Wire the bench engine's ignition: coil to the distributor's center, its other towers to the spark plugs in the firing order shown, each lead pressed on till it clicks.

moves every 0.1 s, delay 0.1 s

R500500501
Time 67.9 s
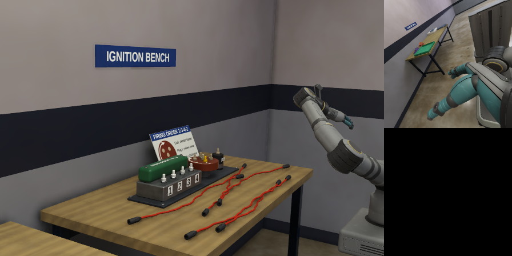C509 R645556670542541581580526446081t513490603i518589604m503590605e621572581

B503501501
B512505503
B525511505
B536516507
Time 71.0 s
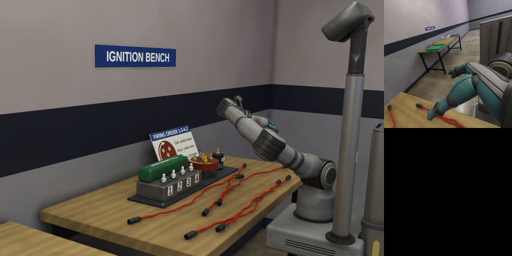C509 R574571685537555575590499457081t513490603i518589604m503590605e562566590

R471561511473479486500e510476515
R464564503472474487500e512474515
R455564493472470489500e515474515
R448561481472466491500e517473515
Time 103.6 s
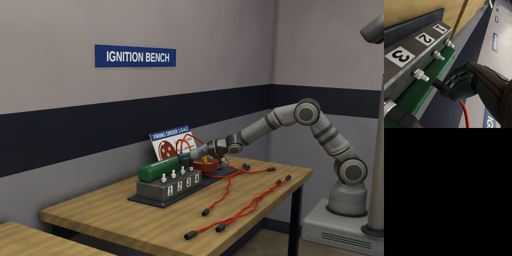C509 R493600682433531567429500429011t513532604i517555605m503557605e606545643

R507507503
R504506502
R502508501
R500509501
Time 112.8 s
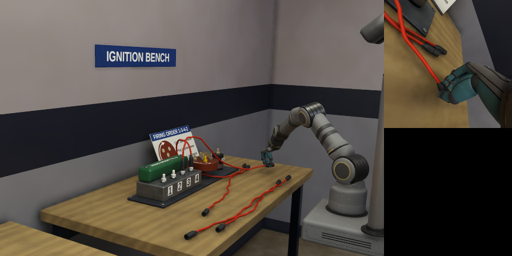C509 R597626774516598514448497585012t513526604i518550605m503550605e620552675

R475454493489504521500
R472454492489504521500
R471453491489504521500
R469453490490505521500
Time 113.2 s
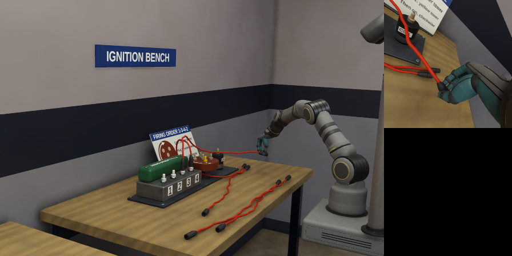C509 R587610770493600500453497588012t513526604i518550605m503550605e624549674

R468454489490505521500
R465453488491506522500
R463453487491506522500
R461453486492507521500
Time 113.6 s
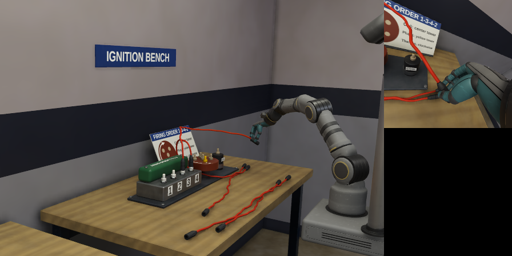C509 R575594766468594489459497591012t513526604i518550605m503550605e625547673

R459454485492508521500
R456454484493509521500
R454456482494509521500
R452458481495509520500
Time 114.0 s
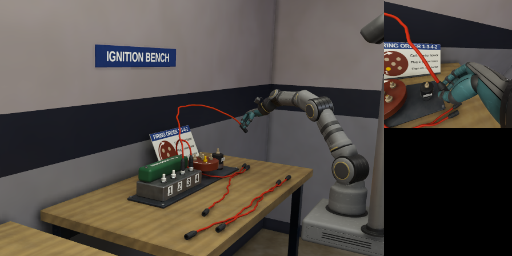C509 R560577760444581483469498595012t513526604i518550605m503550605e625545670

R451462479496510519500e488494482
R448467477496510518500
R445473475497511517500
R443484474498512516500
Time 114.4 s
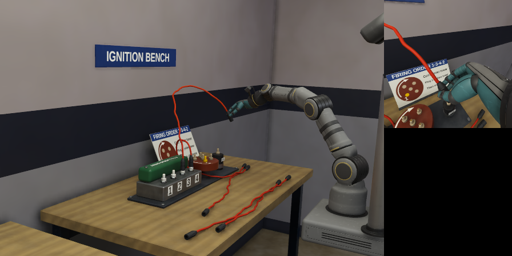C509 R543563752425565486481499598012t513526604i518550605m503550605e621543664

R442498472499512515500
R446517473499512515500
R453535474500513514500
R463550479500514513500
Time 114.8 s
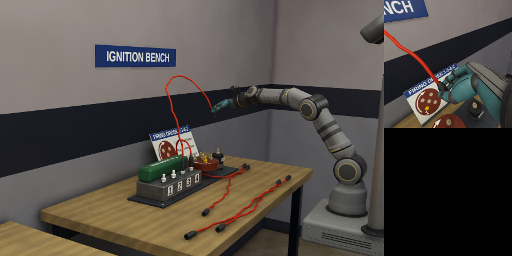C509 R523560742413550496495499600012t513526604i518550605m503550605e615543657

R472559482501514511500
R480565487501514510500
R485566491502515509500
R488560495502513507500
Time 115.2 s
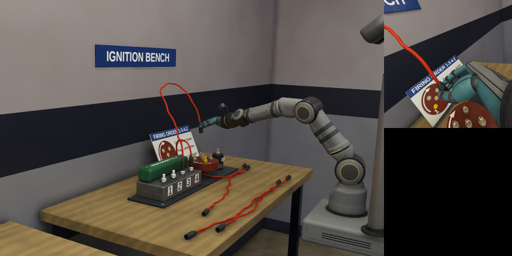C509 R511579735408537511512500599012t513526604i518550605m503550605e609545654

R489550498502510505500
R492532500501506503500
hold
hold
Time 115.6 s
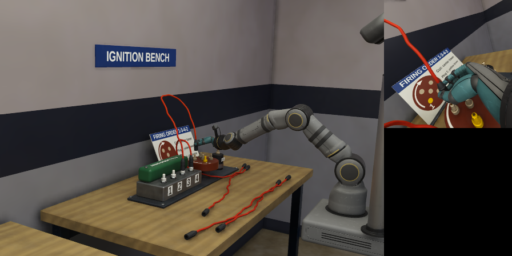C509 R507597734408530524525500597012t513526604i518550605m503550605e602553656

hold
hold
hold
hold
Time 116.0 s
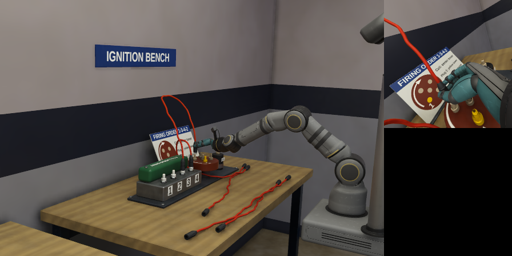C509 R507598734408529524525500597012t513526604i518550605m503550605e601554656

hold
hold
hold
hold
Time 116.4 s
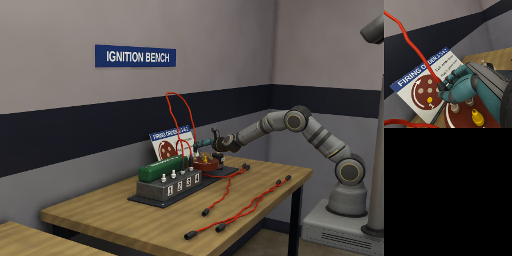C509 R507598735408529524525500597012t513526604i518550605m503550605e601554656

hold
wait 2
R500502501
R499505502
R499506502
